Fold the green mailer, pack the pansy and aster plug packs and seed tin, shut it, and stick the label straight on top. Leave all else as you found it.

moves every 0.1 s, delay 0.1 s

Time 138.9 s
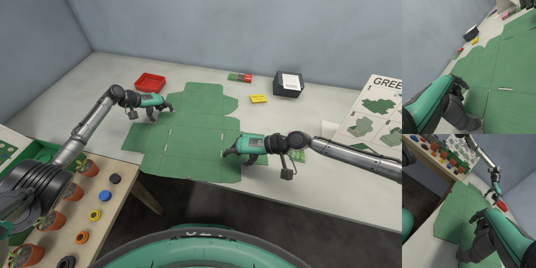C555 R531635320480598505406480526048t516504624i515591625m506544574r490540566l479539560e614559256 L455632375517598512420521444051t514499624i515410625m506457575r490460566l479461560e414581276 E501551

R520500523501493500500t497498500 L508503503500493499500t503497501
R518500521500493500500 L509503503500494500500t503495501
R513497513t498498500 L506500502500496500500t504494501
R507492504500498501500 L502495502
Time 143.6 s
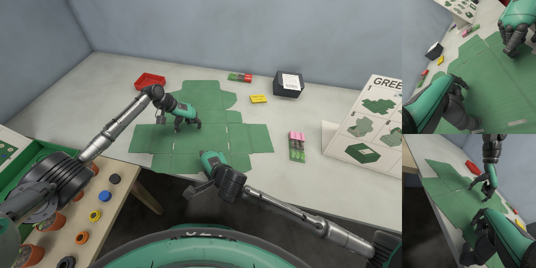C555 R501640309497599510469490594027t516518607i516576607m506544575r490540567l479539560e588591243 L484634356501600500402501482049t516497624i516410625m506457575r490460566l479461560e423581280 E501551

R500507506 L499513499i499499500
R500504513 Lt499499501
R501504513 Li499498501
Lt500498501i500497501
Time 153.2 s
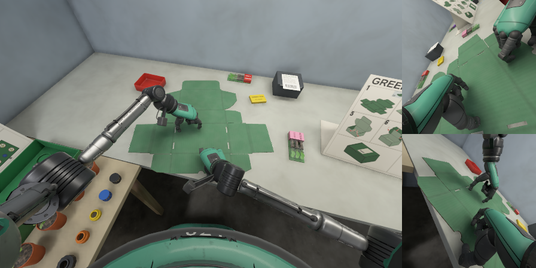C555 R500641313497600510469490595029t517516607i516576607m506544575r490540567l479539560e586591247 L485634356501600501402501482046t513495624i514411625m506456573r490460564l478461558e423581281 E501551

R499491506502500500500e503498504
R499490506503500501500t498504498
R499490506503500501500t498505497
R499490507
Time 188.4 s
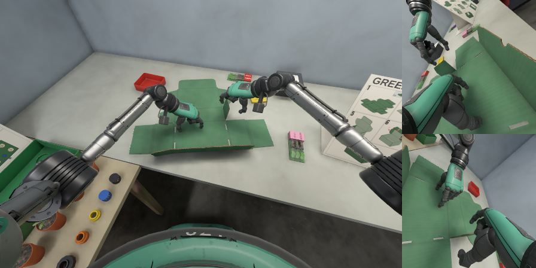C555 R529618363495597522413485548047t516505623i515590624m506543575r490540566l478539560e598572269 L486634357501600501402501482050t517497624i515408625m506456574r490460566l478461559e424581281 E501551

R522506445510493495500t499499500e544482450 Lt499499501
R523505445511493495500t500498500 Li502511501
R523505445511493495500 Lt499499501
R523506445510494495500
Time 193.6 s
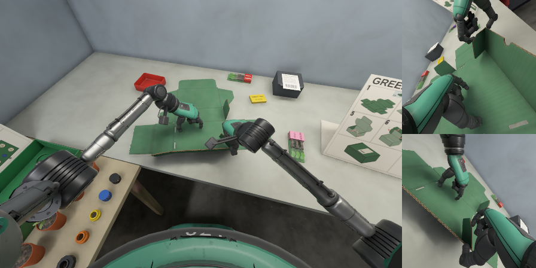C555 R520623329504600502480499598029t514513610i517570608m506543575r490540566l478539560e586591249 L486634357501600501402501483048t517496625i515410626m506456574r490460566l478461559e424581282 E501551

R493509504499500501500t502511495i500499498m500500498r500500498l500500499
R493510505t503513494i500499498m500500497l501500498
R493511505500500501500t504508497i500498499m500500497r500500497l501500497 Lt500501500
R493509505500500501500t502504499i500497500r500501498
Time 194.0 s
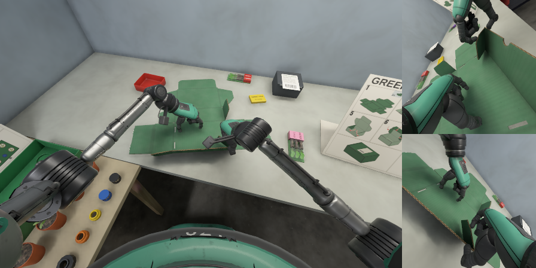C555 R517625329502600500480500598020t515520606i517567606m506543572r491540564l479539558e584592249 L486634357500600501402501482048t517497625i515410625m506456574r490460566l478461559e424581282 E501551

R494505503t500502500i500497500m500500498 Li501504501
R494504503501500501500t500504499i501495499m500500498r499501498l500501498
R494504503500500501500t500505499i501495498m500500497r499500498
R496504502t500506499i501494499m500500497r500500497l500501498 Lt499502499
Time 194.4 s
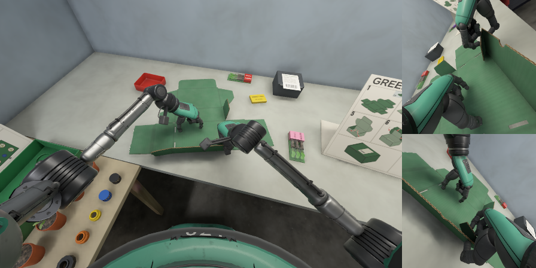C555 R515627330501600501480499598014t516524606i518563606m506543569r490541562l479540556e582593249 L486634357501600501402501482048t517496625i515410625m506456574r490460566l478461559e424581281 E501551

R498502502t502507499i501495499r500501498l500501498
Rt502507498i501495499m500501498r500501498
Rt502508498i501494499
Rt501507498i500494498
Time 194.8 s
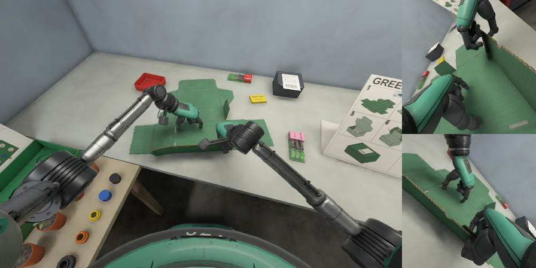C555 R515627330501600500480500598005t517530605i519557605m506544566r490541559l478541554e582593249 L486634357501600501402502482049t517497624i515410626m506456574r490460566l478461559e424581281 E501551

Ri500496499
Rt500499500i500500499 Li500504500
Rt500497501i501501499 Lt500501501
Rt499496500i500502499
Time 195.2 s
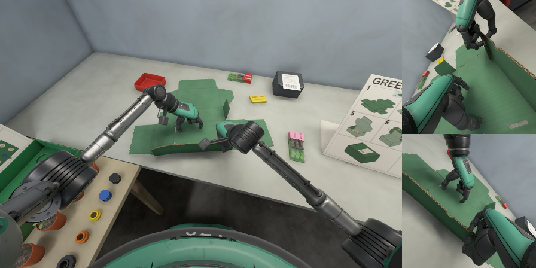C555 R515627330501600501480500598003t517532605i519557605m506544566r490541559l478541554e582593249 L486634357501600501402501482049t517497624i515410625m506456574r490460566l478461559e424581281 E501551

Rt500496501i500503500
R499501502t499496500i499503500
Rt499494500i499508501m500499502r500500501l500500501
Rt498489501i498517502m500499505r500499503l500498503 Lt500501500i500503501
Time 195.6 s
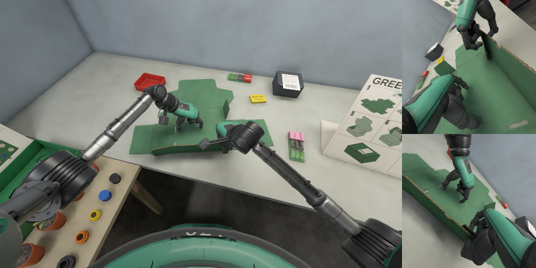C555 R514627330501600500480500598011t517527606i519561605m506544566r490541559l478541554e582593249 L486634357501600501402501483048t517497624i515410625m506456574r490460566l478461559e424581281 E501551

R500501502t497487501i497519501m500500506r500498503
Rt500492501i499510501m500500506r500498503l501499504
Rt501499500i499501501m500501507r500500502l501499502
Rt501502499m500500506r500500502l500500502
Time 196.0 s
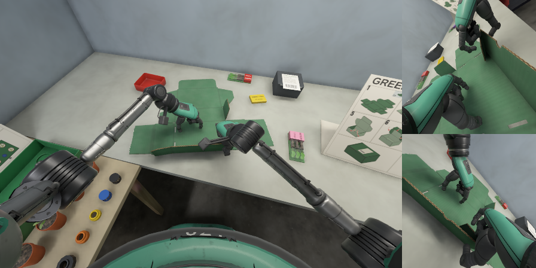C555 R515627331501600501480499598031t515515607i516578607m507543570r490539563l479539558e582593250 L486634357501600501402501483048t517496624i515409626m506456574r490460566l478461559e424581282 E501551

R500504502r500500502l500500502
Rm499501506r500500502
R500504503m499501507 Li501504500
R500504505r500501501 Lt501502500
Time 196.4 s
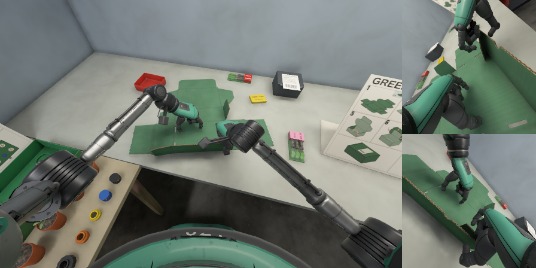C555 R515626331501600501480499598027t516517606i516576608m506543572r490540565l478539560e582593250 L486634357501600501402501483048t517496624i515409626m506456574r490460566l478461559e424581282 E501551

R500504507m500502506
R500504507
R499501507 L496512499
R499489507 L495505501499497501500t500502500
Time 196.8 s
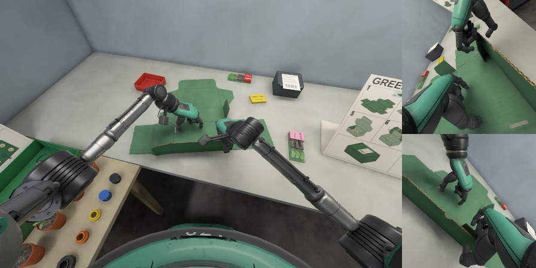C555 R514626333501600501479499598028t516517606i516576608m506544576r490540566l479539560e581592252 L486634357501600501402501483048t517497624i515410625m506456574r490460566l478461559e424581281 E501551

R499475508 L494495503499495501500
R499464511500500501500m500499498 L495480504500495500500i500504501
R499463512m500499496 L499468503500497500500t499500500i500501500
R499475507 L500475501t498499500i499497500
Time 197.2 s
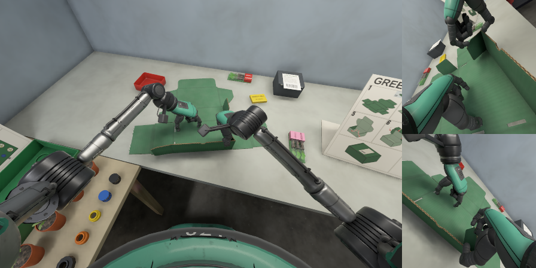C555 R514615336500600500479500598028t516517606i516576608m506544577r490540566l479539560e580591257 L485629357500600500403500477048t517498624i516413626m506456574r490460566l478461559e422580280 E501551

hold
hold
hold
hold
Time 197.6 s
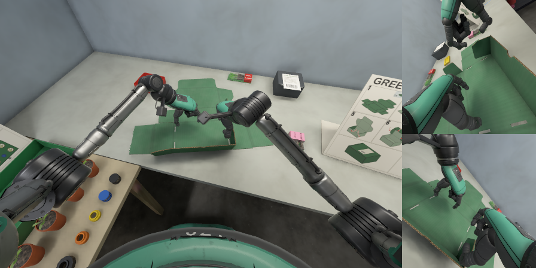C555 R514611337500600500479500598028t516517606i516576608m506544575r490540566l479539560e579590258 L484625357500600500403500477049t515497624i515410626m506456574r490460566l478461559e421580281 E501551

hold
R501500499
R501500498
hold
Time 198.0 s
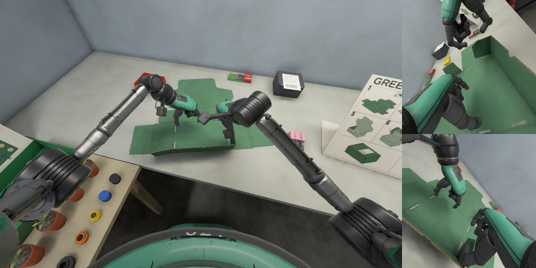C555 R514611337500600500480500598028t516517606i516576608m506544575r490540566l479539560e579590258 L485625357500600500403500477049t515497624i515410626m506456574r490460566l478461559e421580281 E501551

hold
hold
R498501506500490500500t499495505i499505505 L490488491503500500500t500497500i500501500
R497502512500481500500t499490512i499511513 L481477481505500500500t500492500i500505500m500500499r500500498l501500499
R496502515500476500500t500488516i500513516 L474471475506501501500t500498500i500501500m500500501r499500500l501500500
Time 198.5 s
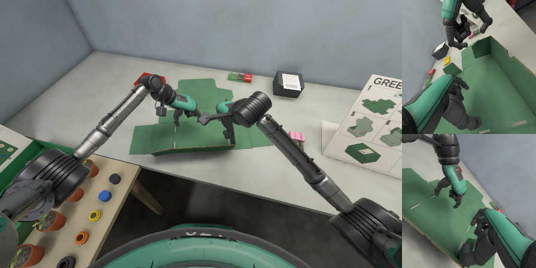C555 R514611338500600500471500596032t515515610i515580612m506544575r490540566l479539560e580589260 L482622355500600503403500477047t515496624i515410626m506456574r490460566l478461559e415580277 E501551

R496502515501476500500i500508511 L474473474506501501500t500502500i500499499
R497502516501476500500t502496505 L474477472507501501500m500500501r500500501
R497503516500476500500t501500502 L474484468507501501500
R497504516500476500500t500499501 L475491464507502501500
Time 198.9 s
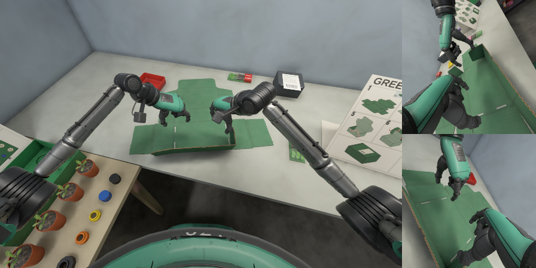C555 R512613345500600501441500580048t516504624i515591626m506544575r490540566l479539560e583584266 L471611345499599513403501478047t515496624i515411625m506457575r490460566l479461559e401580266 E501551

R496506515500476500500 L475496462507502501500
R496511515500476500500t499499500 L476499461507502501500
R497516516501475500500t499499500 L477501460507501501500
R497522516501475500500 L477504460507501501500
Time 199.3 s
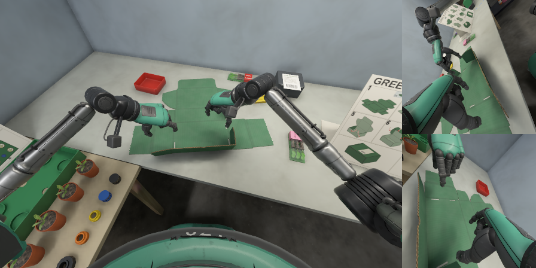C555 R511616351500600500417500555049t515503624i515591626m506544575r490540566l479539560e580580274 L461610330498597524402502480047t515496624i515411625m506457575r490460566l479461559e386574248 E501551

R497526516501476500500 L476506462508501501500
R496529516500476500500 L476512464507502501500
R497530516500477500500 L478518467507502501500e474449471
R498529512501483500500 L485523477507500501500e485465481
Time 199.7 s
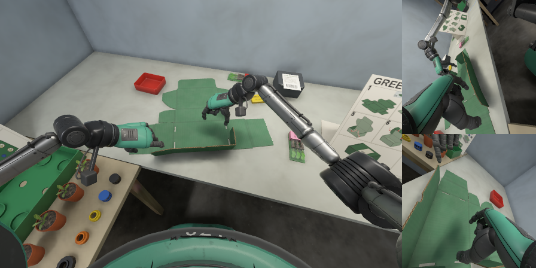C555 R509627357500600500403500523049t515503624i515591626m506544575r490540566l479539560e571577282 L452613315497594534402503482047t515496624i515410625m506457575r490460566l479461559e374556232 E501551

R499527507501490500500 L493526488508499500500
R500525503 L498528497509498500500
R501521501 L500527501509498500500
R501514500 L501517502
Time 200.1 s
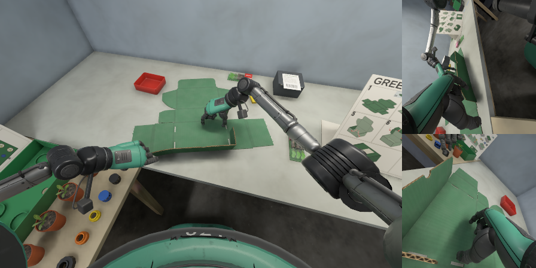C555 R508637360499600501401499511051t516501624i515590626m506544575r490540566l479539560e565575285 L449624311496589545402506481047t515496624i515410625m506457575r490460566l479461559e375557226 E501551

hold
Rt499503501
R503513499499499500500
Rt499504500 L500501502500500500500
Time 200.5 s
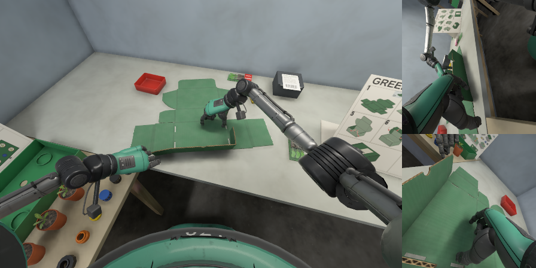C555 R508637361500600501401500511052t516500624i515590626m506544575r490540566l479539560e564575286 L449626312496587548402506480047t515496624i515410625m506457575r490460566l479461559e375559226 E501551

Rt499506500i501497500m500500499
Rt499511500i501491500m500500497r500500498l500500498
Rt499518500i501484500r500500497l501500497
R503513498t499514501i501489501m500500497
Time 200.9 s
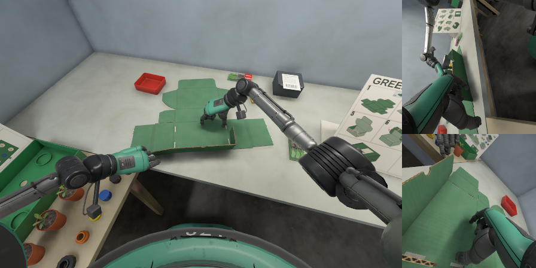C555 R508637361500600501400500510052t516501624i515591625m506544573r490540565l478539559e564575286 L449627312496587549402506480047t515496624i515410625m506457575r490460566l479461559e375559226 E501551

Rt499511501i501492501m500500497r500500497l501501497 L501500503
Rt499506500i501497500m500500497r500500497
Rt499504500i501498500m500500497r500500497l500500498
Rt499502500i501500500r500501498l500501499
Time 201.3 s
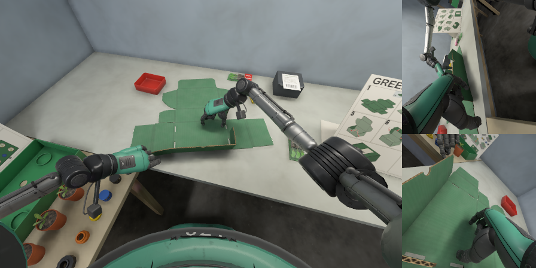C555 R508637361500600501400500510046t516505624i515588625m506544569r490540561l479540555e564575286 L449626312496587549402506480047t515496624i515410625m506457575r490460566l479461559e376559226 E501551

Rt499501500r499501500
Ri500501500m500500502r499501501l500500501
Rt499500500r500500502l500499502 L499504505501499500500
Rm500500503r500500503l500499502 L497511510503498499500
Ri500502500l500499502 L494511517504496496500
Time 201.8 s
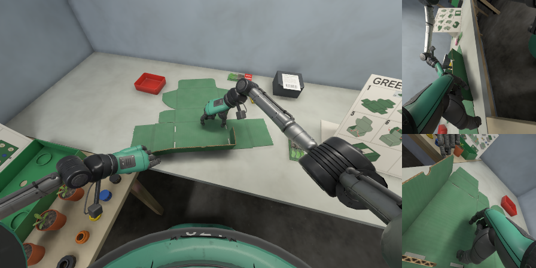C555 R508637361500600501400500510046t516505624i515588625m506544570r490541562l478540556e564575286 L448628314496586550402507479047t515496624i515410625m506457575r490460566l479461559e376561225 E501551

Rm500500502r500500502 L492504523503494493500
Rt499499501 L494498526502490490500
Rl501500501 L499498526500486487500
Rm500500501 L506499523498483486500
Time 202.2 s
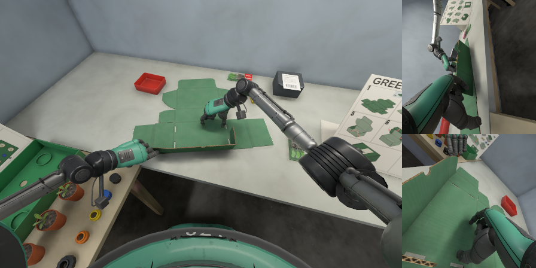C555 R508637361500600501400500510046t516505624i514588625m506544572r490541564l478539558e564575286 L447629323501585552408521467047t515496624i515411625m506457575r490460566l479461559e379566226 E501551

L511499520496481486500
L515498515492482487500
L516496511488483489500
L516493508485484490500i500498499
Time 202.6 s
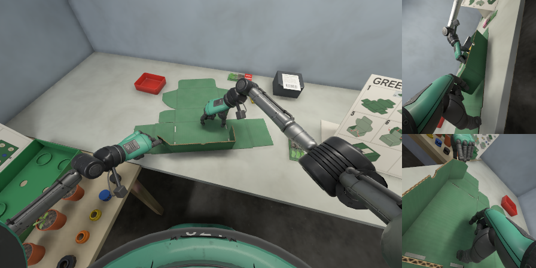C555 R508637361500600501400500510046t516505624i514588625m506544573r490541564l479539558e564575286 L452628329505590543424532443047t515496624i515412625m506457575r490460566l479461559e393582221 E501551

Rr500499501 L516492506484484491500
L517492504484484493500i500497499
L519492502485483496500i499496500
L520491501487481499500
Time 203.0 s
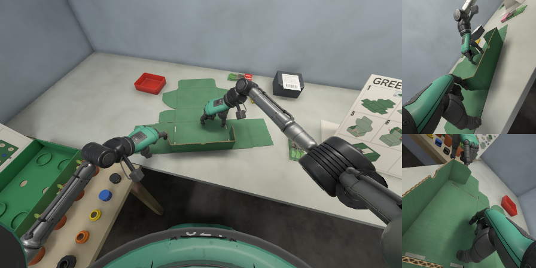C555 R508637361500600501400500510046t516505625i514587625m506544573r490540565l479539558e564575286 L458625329507597524444523421047t515496624i515411624m506457575r490460566l479461559e408593223 E501551

L521490501488480501500
L521491501488480502500
L522491501488479503500
L525492499490479504500i501500500e532508520
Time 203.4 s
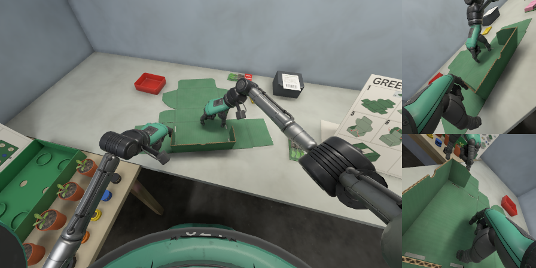C555 R508637361500600501400500510046t516505625i514587625m506544573r490540565l479539558e564575286 L466621328501600508470508405048t515496624i514409624m506457575r490460566l479461559e426600227 E501551

L529493497493478505500e521504524
L524496498496483505500e512502521
L514499500498491503500i501500500e506501513
hold
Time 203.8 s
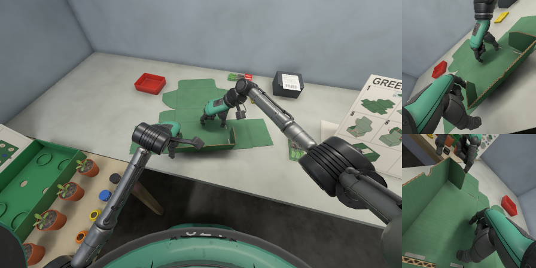C555 R508637361500600501400500510046t516505625i514588625m506544573r490540565l479539558e564575286 L474619327495600501493501400048t515496624i515409624m506457575r490460566l479461559e432601235 E501551

Li501501500
L500501501
L501502502t500497496i500506492
L503503503499500499500t500492489i501512483e496500503
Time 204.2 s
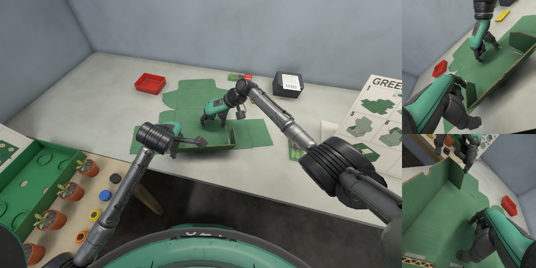C555 R508637361500600501400500510046t516505625i514588625m506544573r490540565l479539558e564575286 L474619327495600501493500400046t515495624i515412623m506457575r490460566l479461559e432601235 E501551

L505505504t501489483i501511485e493499506
L506505504500500499500t501490487i502510492e492499507
L506505503500500499500t500494495i501510498e495499504
L505505503t498504504i501511499
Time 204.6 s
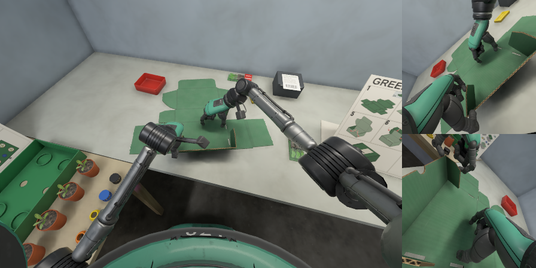C555 R508637361500600501400500510046t516505625i514588625m506544573r490540565l479539558e564575286 L476620327496600501493500400027t516484608i517427608m506457575r490460566l479461559e429601238 E501551

L506506504499500499500t500504504i501510499
L507508504t501494498i500500499m500500498r500500499
L507509505500500499500t503489495i500500499m500500497r500500498l500500499
L506511506500500498500i500501499r500500497l500500498e496500502
